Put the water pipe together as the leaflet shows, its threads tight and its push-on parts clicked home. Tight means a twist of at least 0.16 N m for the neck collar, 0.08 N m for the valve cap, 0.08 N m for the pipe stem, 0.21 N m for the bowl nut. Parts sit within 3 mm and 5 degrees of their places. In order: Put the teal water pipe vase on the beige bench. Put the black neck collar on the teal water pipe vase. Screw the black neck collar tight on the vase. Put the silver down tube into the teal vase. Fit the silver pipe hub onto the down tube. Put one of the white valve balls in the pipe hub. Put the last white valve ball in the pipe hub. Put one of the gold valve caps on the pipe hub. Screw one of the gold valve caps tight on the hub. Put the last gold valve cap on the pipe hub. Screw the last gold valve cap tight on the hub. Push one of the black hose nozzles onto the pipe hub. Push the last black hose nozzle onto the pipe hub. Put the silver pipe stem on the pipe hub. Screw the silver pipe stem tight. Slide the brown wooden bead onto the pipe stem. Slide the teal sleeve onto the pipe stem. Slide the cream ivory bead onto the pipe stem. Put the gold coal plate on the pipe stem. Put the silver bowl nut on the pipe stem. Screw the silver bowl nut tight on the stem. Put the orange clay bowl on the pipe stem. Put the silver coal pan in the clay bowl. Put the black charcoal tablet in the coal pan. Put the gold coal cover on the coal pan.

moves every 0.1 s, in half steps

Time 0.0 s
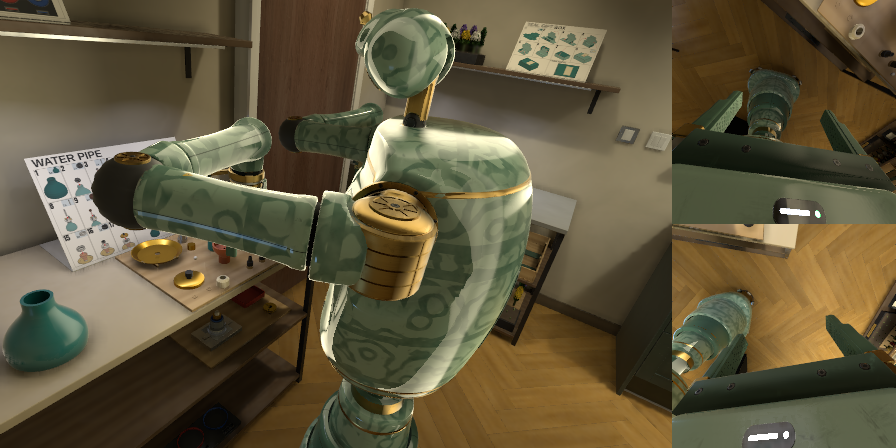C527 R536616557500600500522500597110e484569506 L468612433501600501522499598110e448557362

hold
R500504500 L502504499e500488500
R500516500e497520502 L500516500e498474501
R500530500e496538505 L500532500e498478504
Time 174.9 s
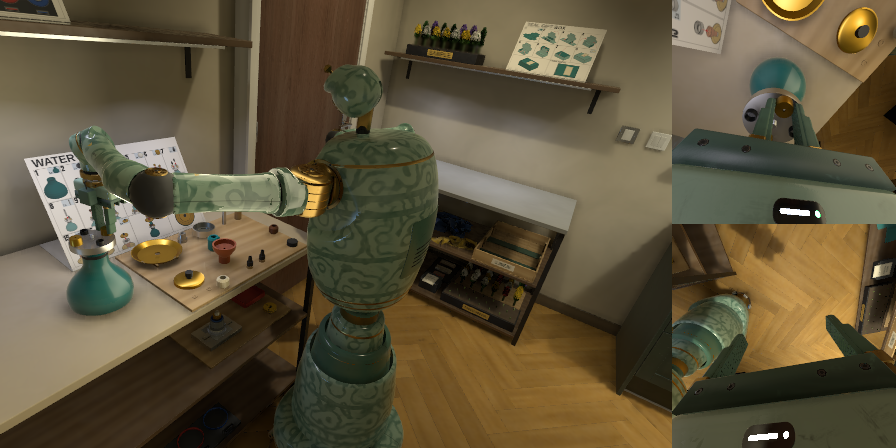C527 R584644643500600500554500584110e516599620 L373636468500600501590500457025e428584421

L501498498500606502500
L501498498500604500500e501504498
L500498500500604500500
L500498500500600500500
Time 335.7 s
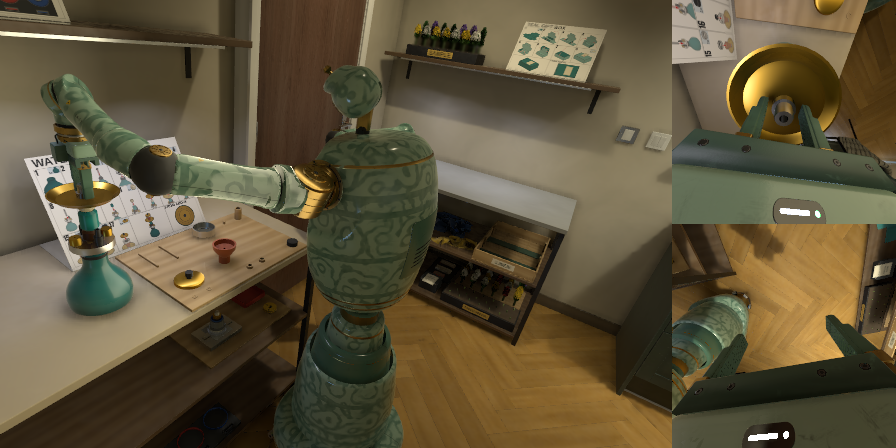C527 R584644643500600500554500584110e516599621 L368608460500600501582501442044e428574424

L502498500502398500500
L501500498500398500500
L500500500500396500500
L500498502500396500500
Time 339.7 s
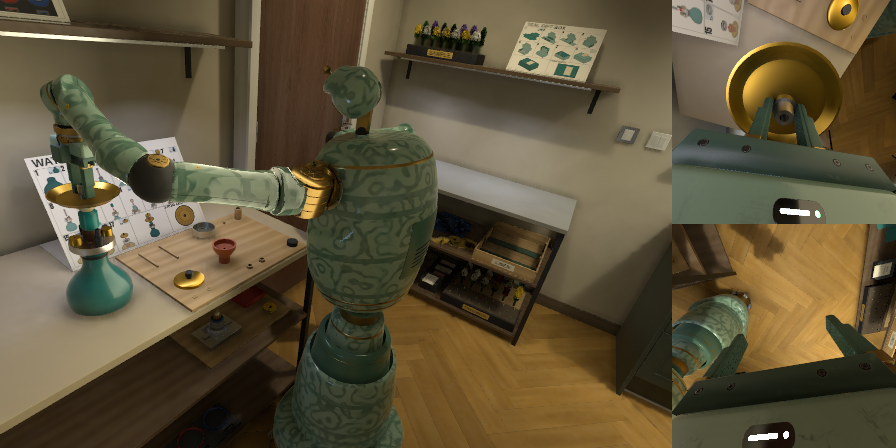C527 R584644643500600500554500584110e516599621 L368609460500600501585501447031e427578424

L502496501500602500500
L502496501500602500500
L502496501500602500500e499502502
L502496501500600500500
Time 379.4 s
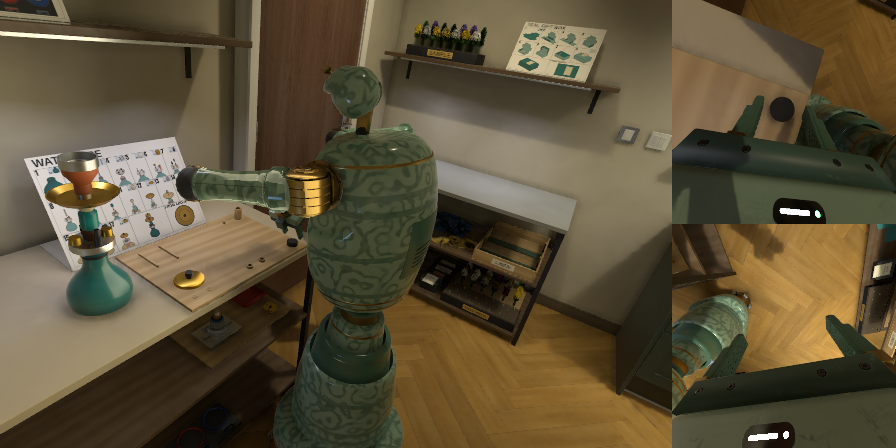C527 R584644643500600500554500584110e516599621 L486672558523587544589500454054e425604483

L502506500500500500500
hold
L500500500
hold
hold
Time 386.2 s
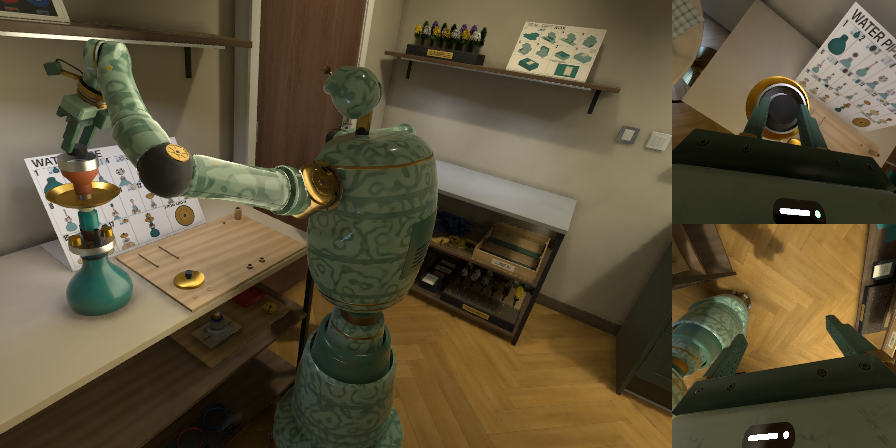C527 R584644643500600500554500584110e516599621 L367580460451587510518499598039e439568409

hold
L501504498500500498500
L500508498
L500510500e503496497
L500510500
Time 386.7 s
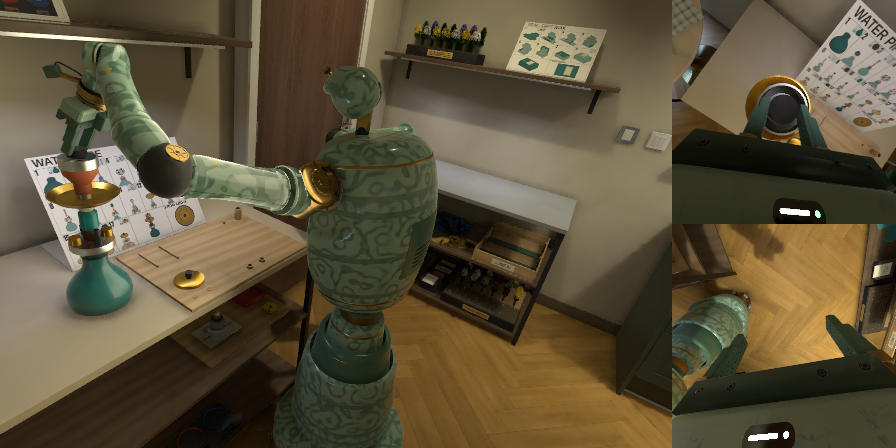C527 R584644643500600500554500584110e516599621 L367582460452587510518499598039e439568409

L502508500
L502510500
L502510500
L502510500
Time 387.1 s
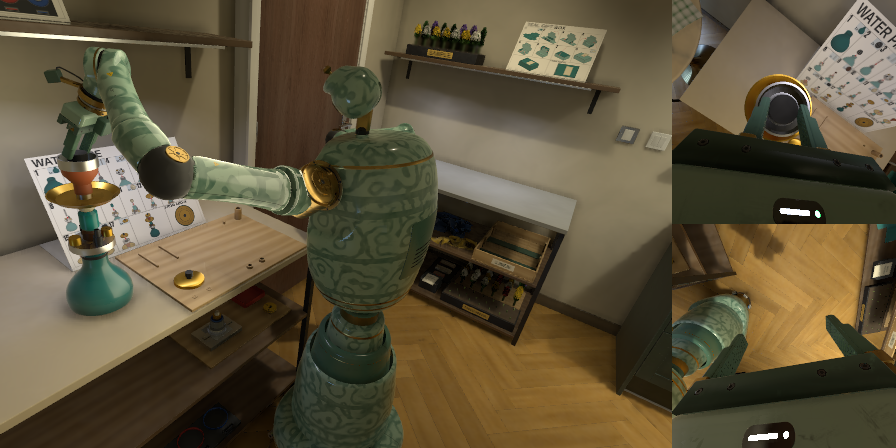C527 R584644643500600500554500584110e516599621 L367584460452587510518499598039e439568408

L500508500
L500508500
L501510498
L501510498
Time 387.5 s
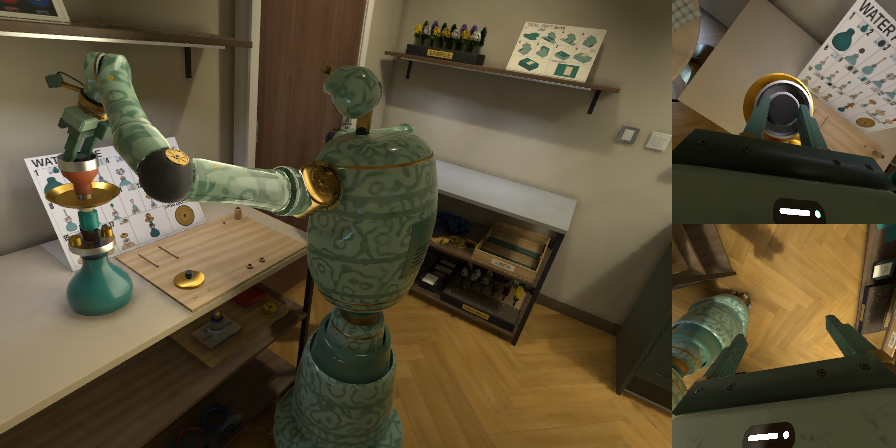C527 R584644643500600500554500584110e516599621 L367586460452587510518499598039e440570408

hold
hold
hold
L500502500500500498510
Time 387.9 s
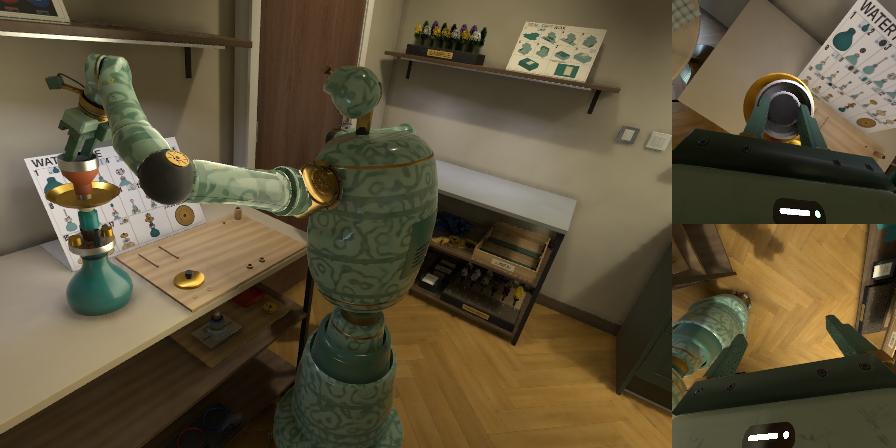C527 R584644643500600500554500584110e516599621 L367587460451587510518499598039e440570407

L500502500500500498505
hold
hold
hold
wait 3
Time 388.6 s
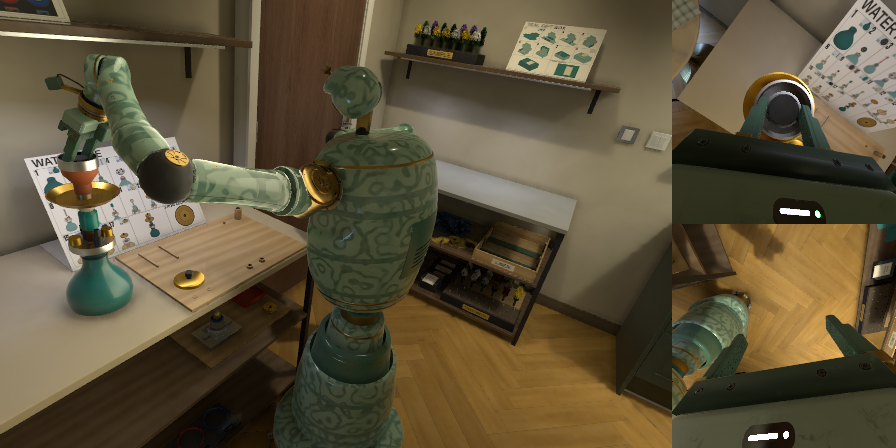C527 R584644643500600500554500584110e516599621 L367587460452587509518499598044e440570408

L502478500
L504460501500502500500
L514460507500508500500
L525472516500516500500
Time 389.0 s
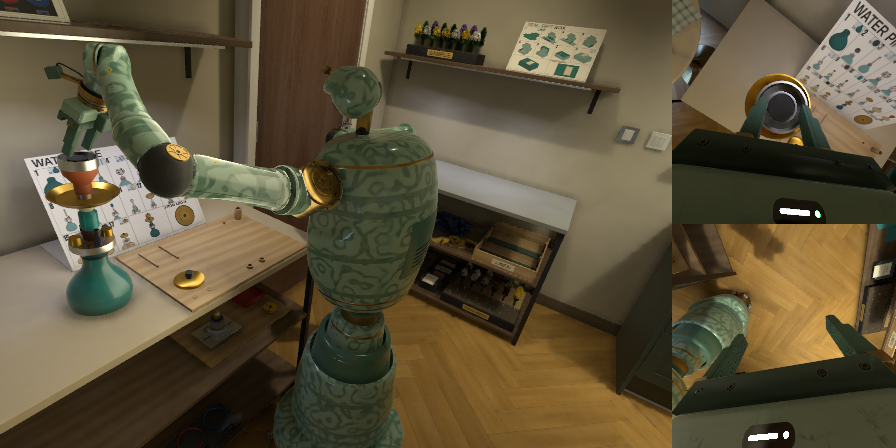C527 R584644643500600500554500584110e516599621 L368581461452587511521499598044e439567409

L541484525500526500500
L558494533500534500500
L568500540500536502500
L573504543500538500494
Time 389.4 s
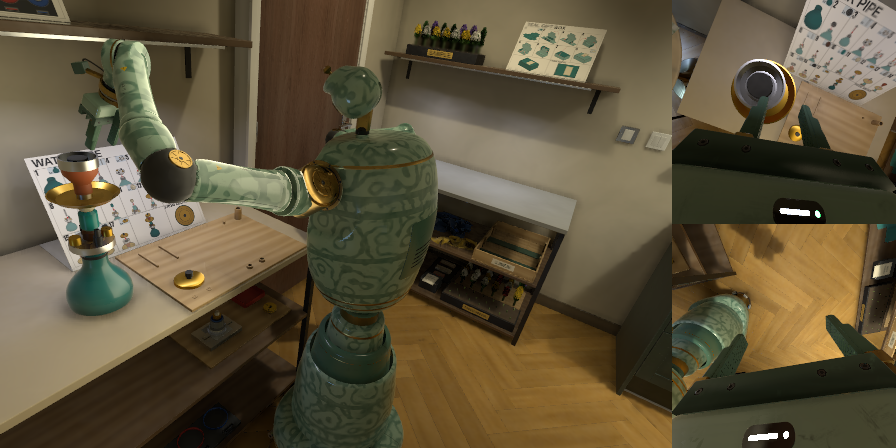C527 R584644643500600500554500584110e516599621 L380579468455587521542500591044e441569406

L572514541500538498500
L570528540500538500500
L563544536502538500500
L553558530501538498500
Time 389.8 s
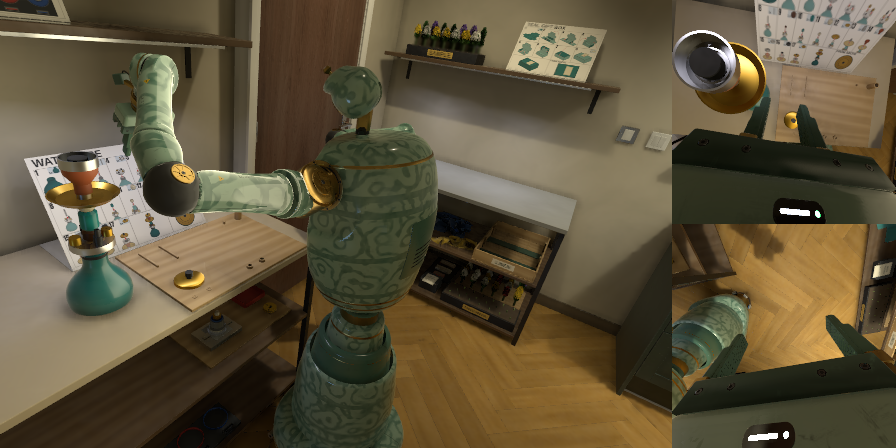C527 R584644643500600500554500584110e516599621 L395585477462587533566500575038e443574402

L538572521500536498500
L529580515500538498500
L524580513501538498500
L521580509502538500500
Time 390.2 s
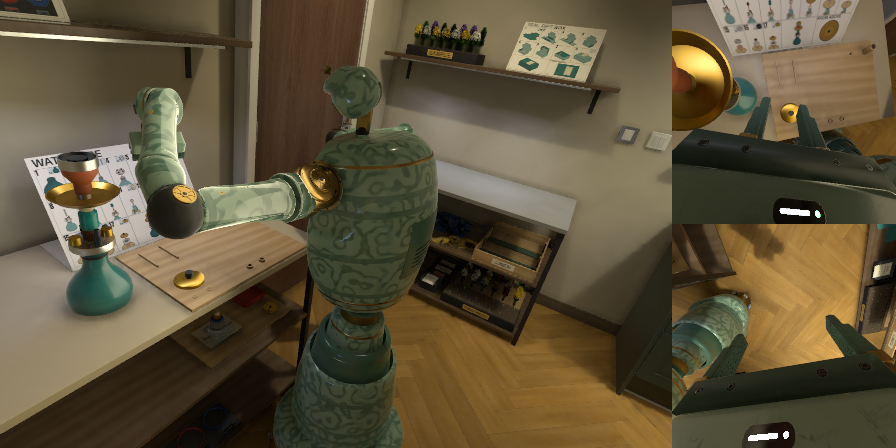C527 R584644643500600500554500584110e516599621 L402602481474587542585500553038e446582398

L521580509500538500500
L521580509500536500500
L521580509502536500500
L521580509502536500500
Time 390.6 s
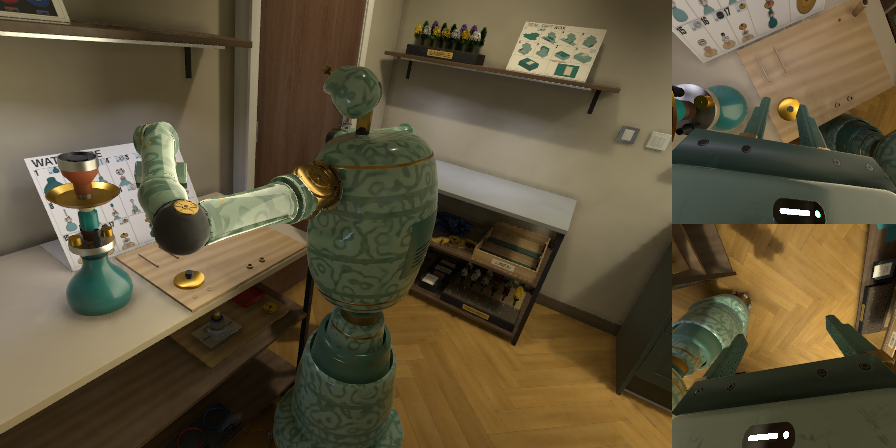C527 R584644643500600500554500584110e516599621 L406620483486587548596500528038e449587395

L523580509500538500500
L520578507500538500500
L520578507500538500500
L520580507500536502500
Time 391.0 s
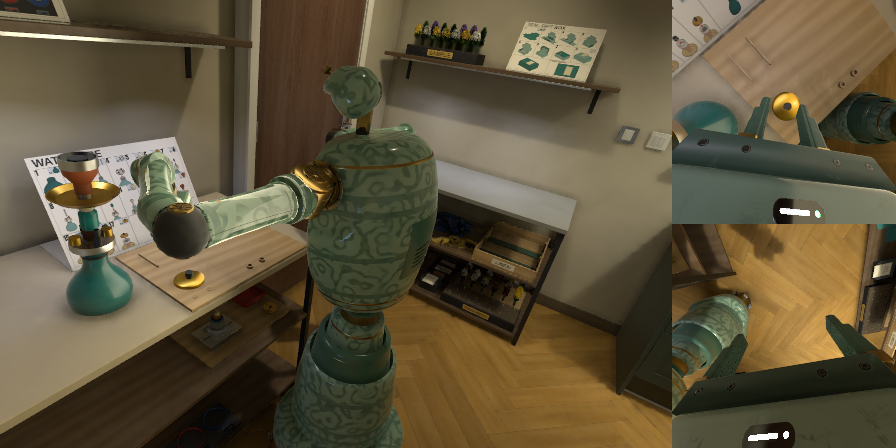C527 R584644643500600500554500584110e516599621 L410638485500587550600500499038e448589396

L522580507500536502500
L522578507500536500500
L520576507500536500500
L517574504500536500500e468498529
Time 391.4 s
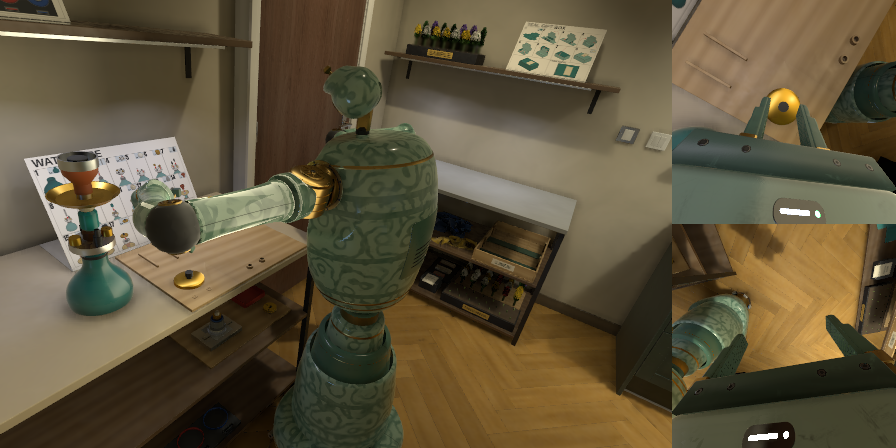C527 R584644643500600500554500584110e516599621 L415656487514587548596500471038e443589400

L513562501500532500500
L506550500500524502500
L504542501500514502500
L502528500
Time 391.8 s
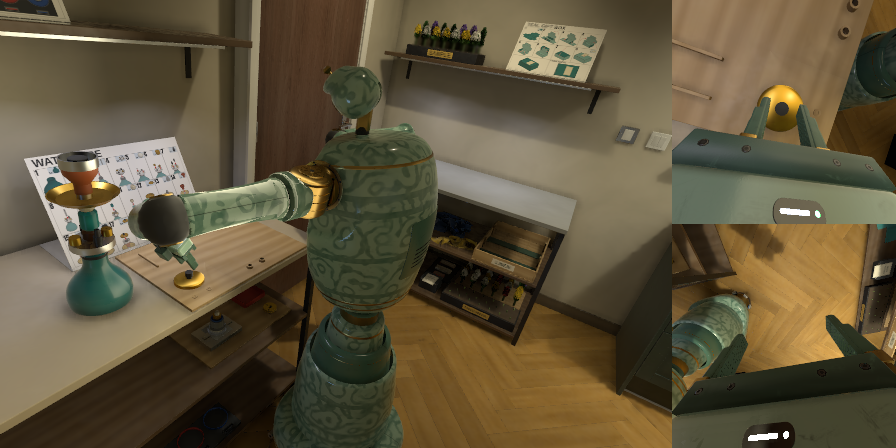C527 R584644643500600500554500584110e516599621 L416668487522587544589501454038e438590406

L501514498
L500504500500500500500
hold
hold
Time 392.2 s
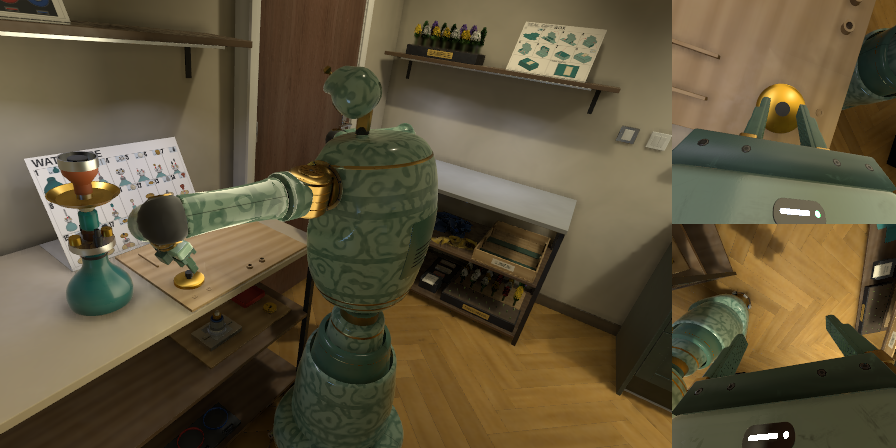C527 R584644643500600500554500584110e516599621 L416670487522587544588501453038e437590407

hold
L502502500
L502508500
L500510500
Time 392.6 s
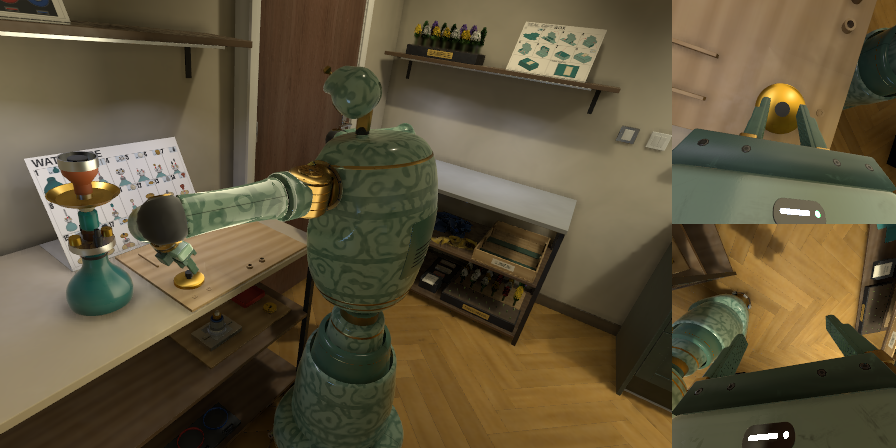C527 R584644643500600500554500584110e516599621 L417672487522587544588501453038e437590407

L500510500
L500508500
L501508498
L501510498
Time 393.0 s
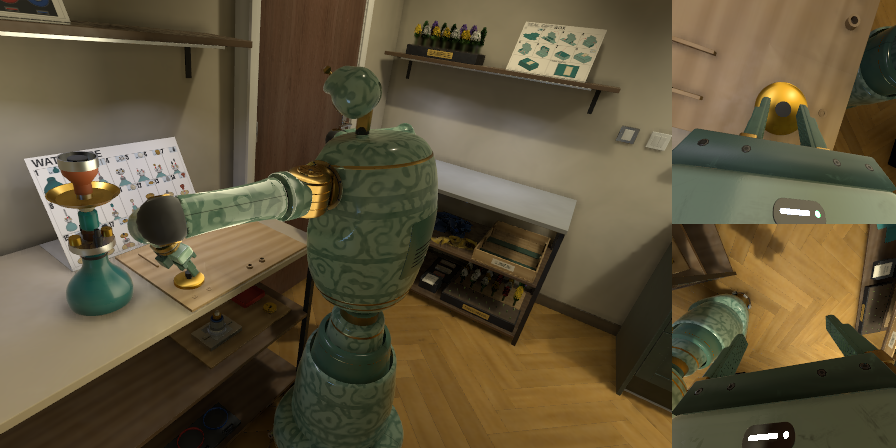C527 R584644643500600500554500584110e516599621 L416674487522587544588501453038e437591408

L500510500
L500508500
L500508500
hold
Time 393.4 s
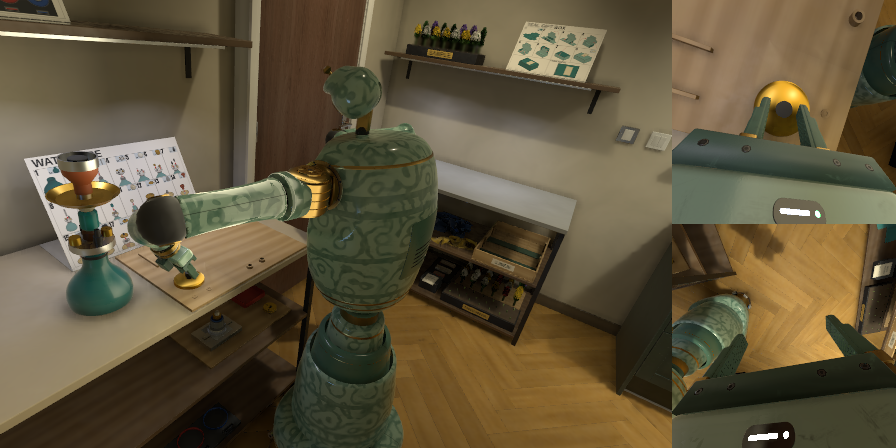C527 R584644643500600500554500584110e516599621 L416676487522587544589501453038e436592408

hold
L502500500500500500462
hold
hold
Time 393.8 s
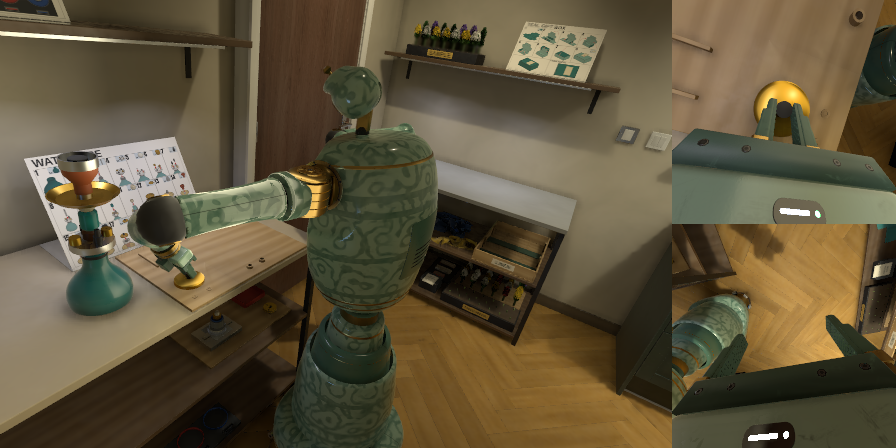C527 R584644643500600500554500584110e516599621 L416676487522587544589501453021e436592409

hold
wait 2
L500480500500496500500
L500456498500492500500
L497430495500484500500
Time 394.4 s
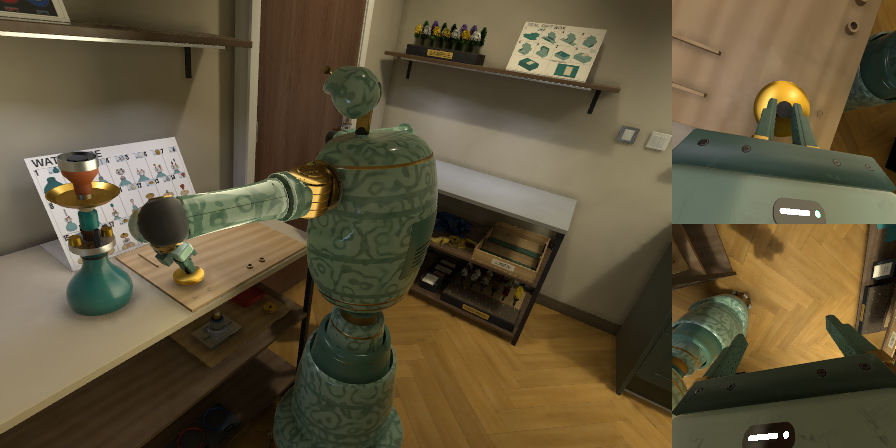C527 R584644643500600500554500584110e516599621 L416670487520587545591501458021e438591406

L493412489500474500500
L490402486500468500500
L488400485500466498500
L488396485501466498500
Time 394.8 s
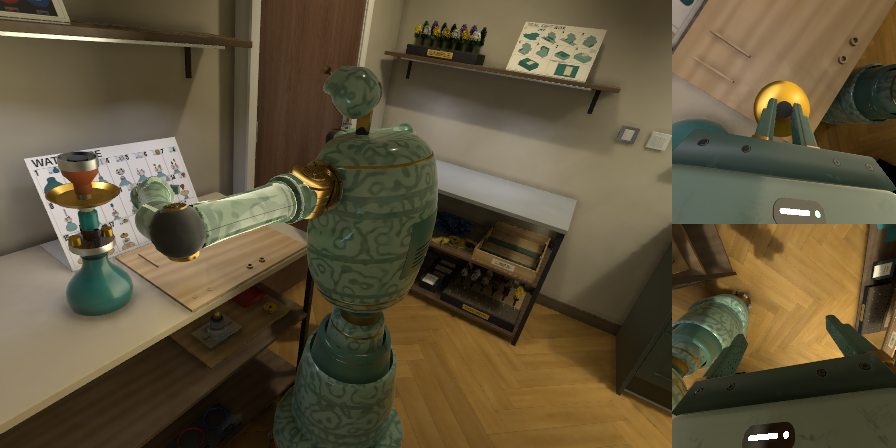C527 R584644643500600500554500584110e516599621 L414648483509587549598501481021e447590397

L487398483502466500500
L487398481500464500500
L489398480500464498500
L490398476500464498500
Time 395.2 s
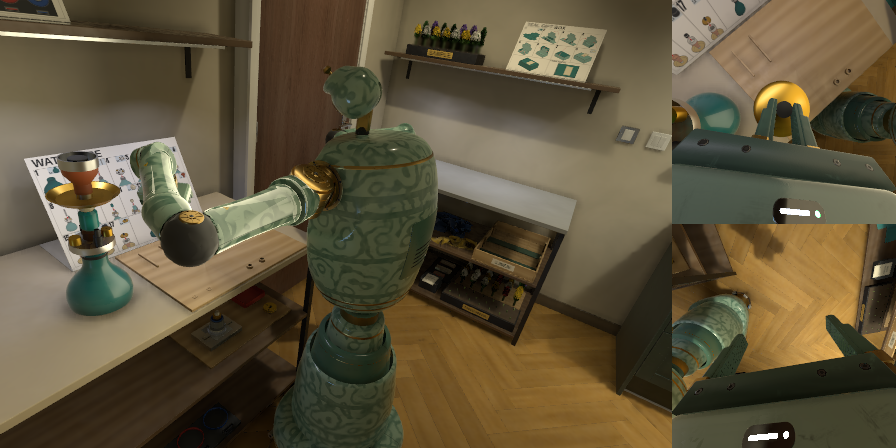C527 R584644643500600500554500584110e516599621 L411625479495587550600501508021e453590392

L491400471500466500500
L493400465500466500500
L492402461500464500500
L488402468501464498500
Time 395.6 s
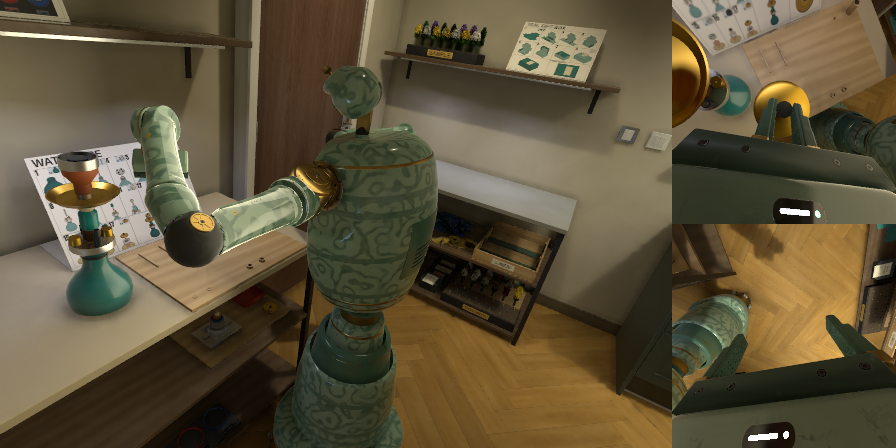C527 R584644643500600500554500584110e516599621 L409604471482586547594500535021e456589391

L482400478500464498500
L473400492500464500500
L463400501500464500500
L449410501500464500500e457448542
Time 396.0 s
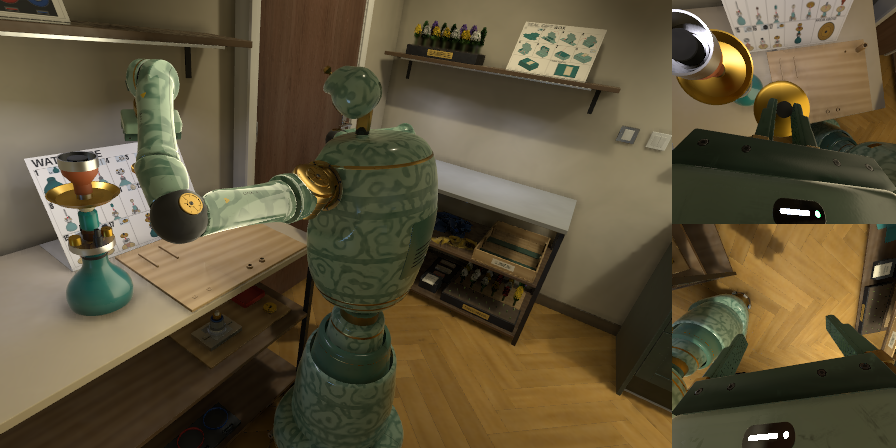C527 R584644643500600500554500584110e516599621 L403582469472587541581499558021e448582397

L431424497500466502500e467450539
L414450487500464502500e472460536
L403476477500464500500
L402490471500464502500
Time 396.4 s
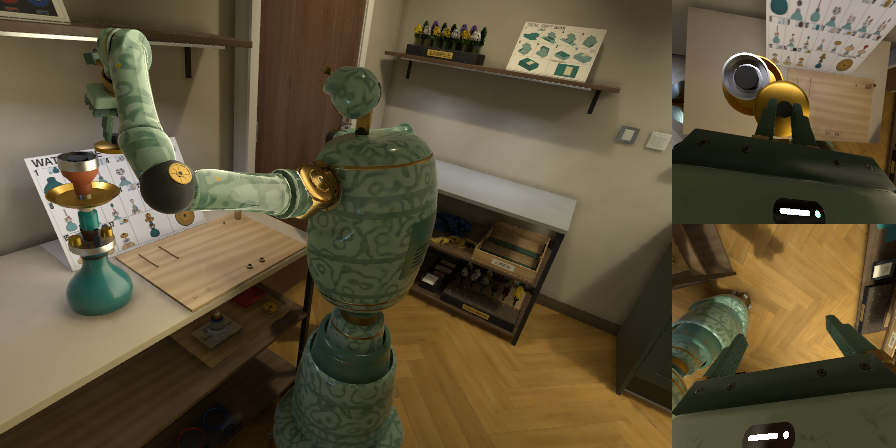C527 R584644643500600500554500584110e516599621 L384574466463587532563498578021e441573405

L408496470500464502500
L423502474499468502500
L442508482499472502500
L466516488500482502500
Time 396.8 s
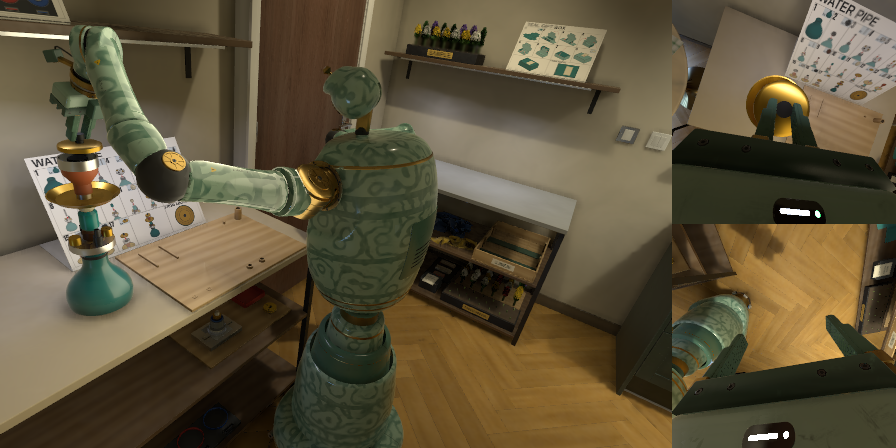C527 R584644643500600500554500584110e516599621 L369575461456587523544499590021e437571410

L486518495
L497512497
L500504500
hold
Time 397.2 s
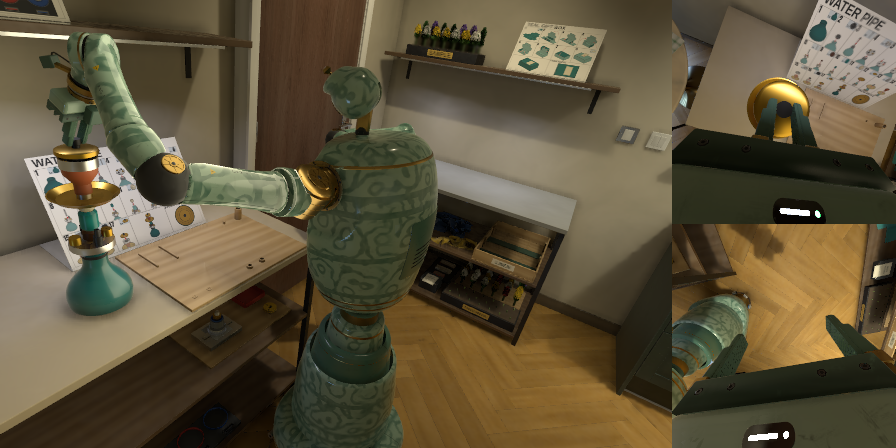C527 R584644643500600500554500584110e516599621 L367577460455587523543499590021e437572410

hold
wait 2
L502500500498498500500
L502506500
L502508500498500499500
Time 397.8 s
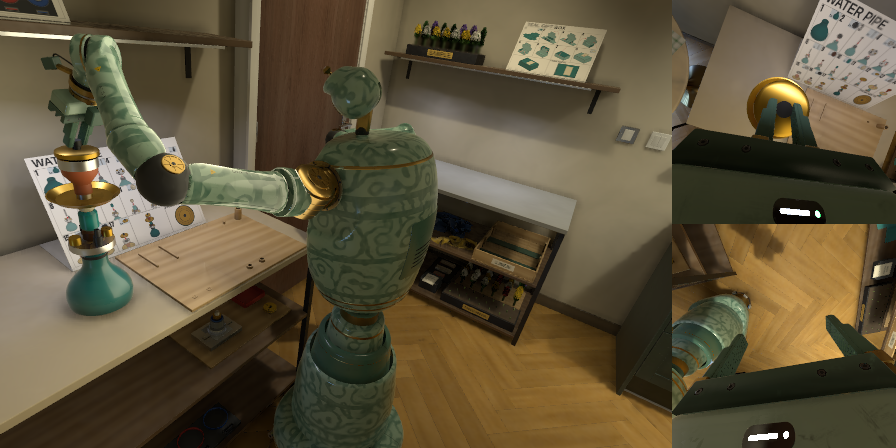C527 R584644643500600500554500584110e516599621 L368578460455587521542500591021e437572410

L500508498
L500508498
L502506500
L502506500
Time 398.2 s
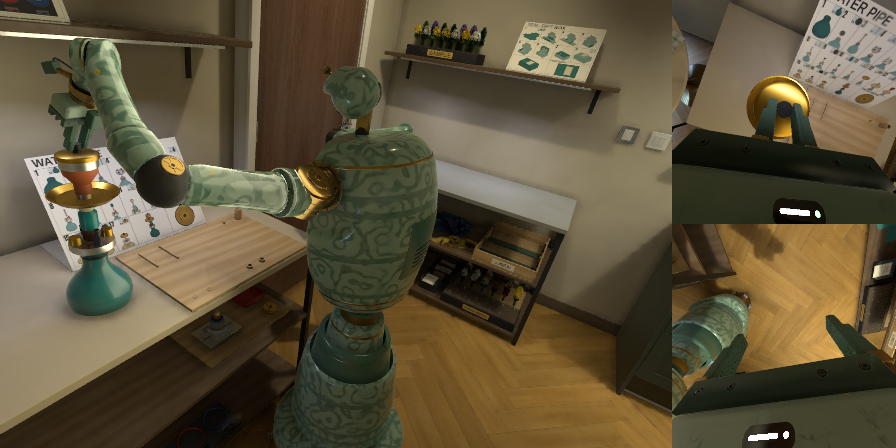C527 R584644643500600500554500584110e516599621 L367580460456587521542500591021e437573409

L502506500
L502504500
hold
hold
hold
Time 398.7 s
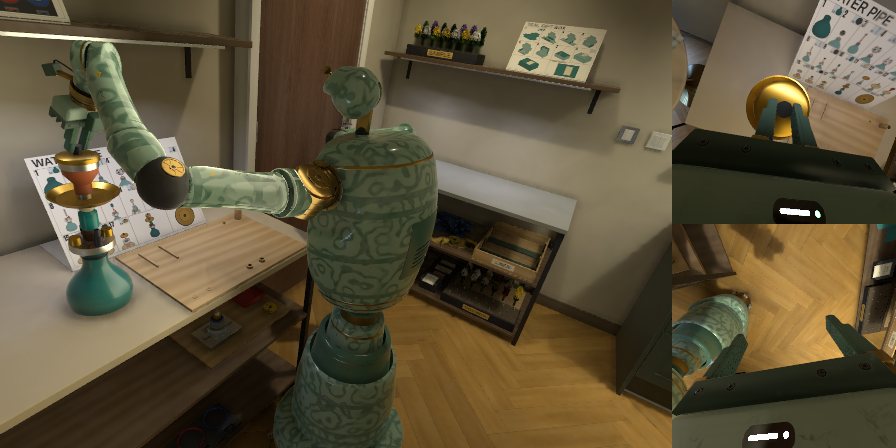C527 R584644643500600500554500584110e516599621 L368581460455587521542500591021e438573409

L500502500500500500515
hold
hold
hold
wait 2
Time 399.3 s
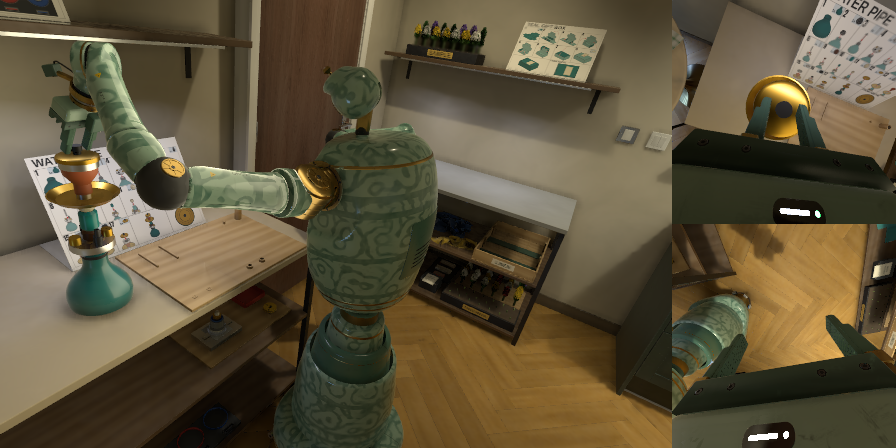C527 R584644643500600500554500584110e516599621 L367581460455587521542500591036e438574409

L509484496
L519468493
L530458495
L540456502
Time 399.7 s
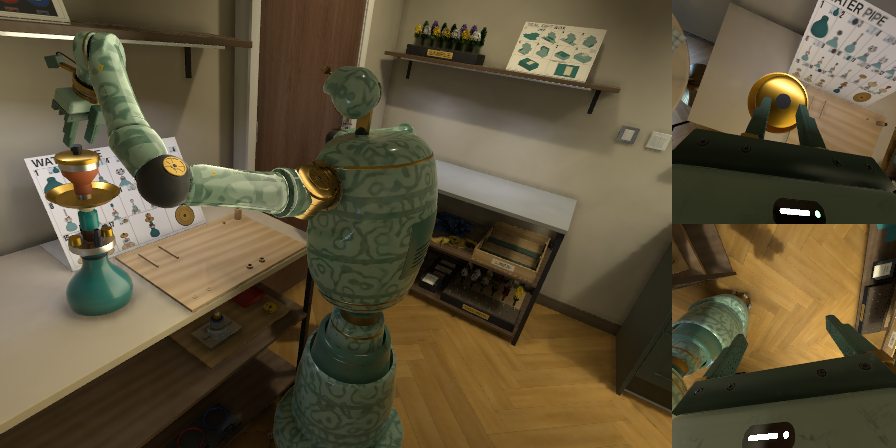C527 R584644643500600500554500584110e516599621 L371576459455587521542500591036e438572409

L556466517
L572480531
L581486541
L586486544
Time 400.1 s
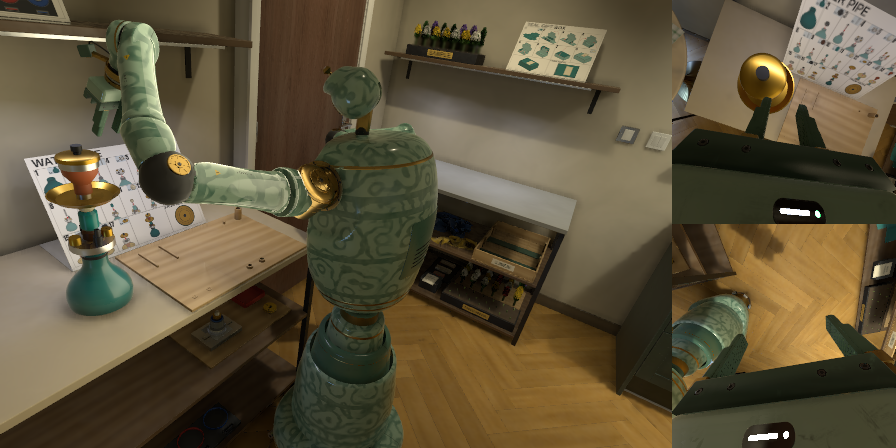C527 R584644643500600500554500584110e516599621 L386570465455587521542500591036e440570407

L586486546
L582488545
L571492538
L559496530
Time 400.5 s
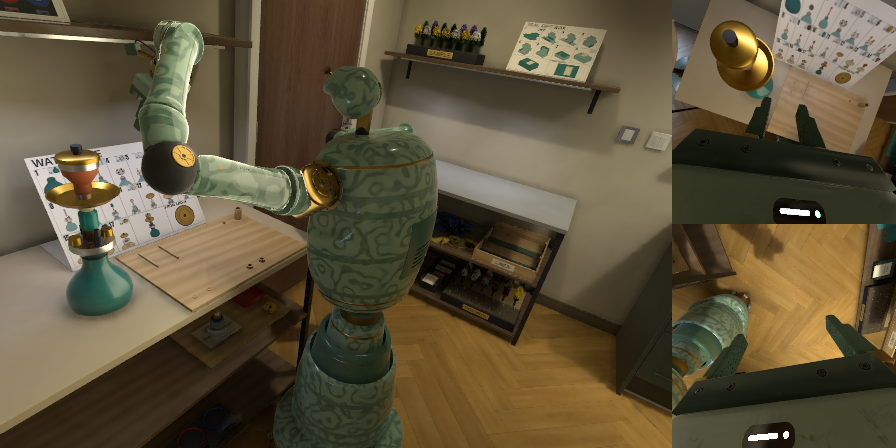C527 R584644643500600500554500584110e515599621 L403567475455587521542500591036e441565408

L542498520
L528500513
L514500507
hold
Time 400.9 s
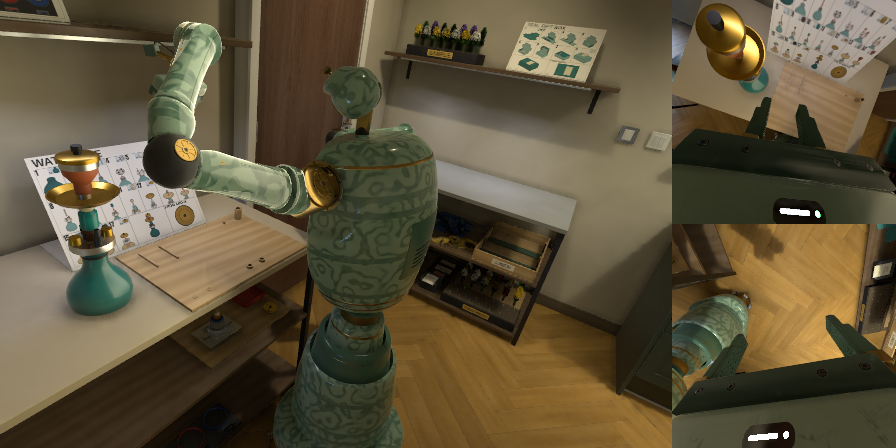C527 R584644643500600500554500584110e515599621 L410567478455587521542500591036e441563409

hold
hold
hold
hold
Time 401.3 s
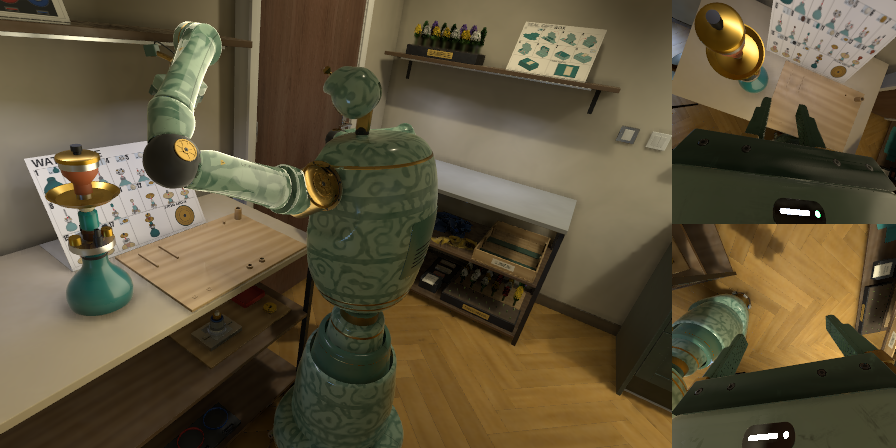C527 R584644643500600500554500584110e516599621 L410567478456587521543500591036e441563409

hold
hold
hold
